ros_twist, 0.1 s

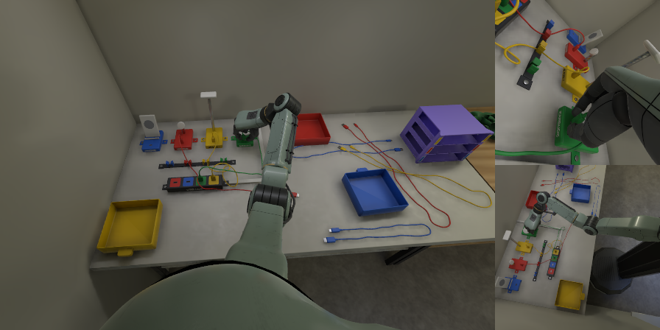R 757 -211 45, 27 -1 -96, 50 85 14, 5, tips 18 40 148, 22 75 151, 8 53 84, -14 49 75. Base. Head -17 51. Camera 102 -22 720, 60 -18 -78, -29 -96 0

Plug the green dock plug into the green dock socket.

twist: {linear: {x: -0.003, y: -0.004, z: 0.003}, angular: {x: 0.00, y: 0.00, z: 0.00}}
gripper: {position: 0.018}
thumb: {thumb_x: 0.006, thumb_y: -0.011, thumb_z: -0.002}
index: {index_x: 0.000, index_y: -0.012, index_z: -0.002}
middle: {middle_x: 0.001, middle_y: 0.005, middle_z: 0.020}
ring: {ring_x: 0.000, ring_y: -0.010, ring_z: 0.008}
cmd_vel: {linear: {x: 0.000, y: 0.000}, angular: {z: 0.00}}
head: {pan: 0.00, tilt: 0.00}
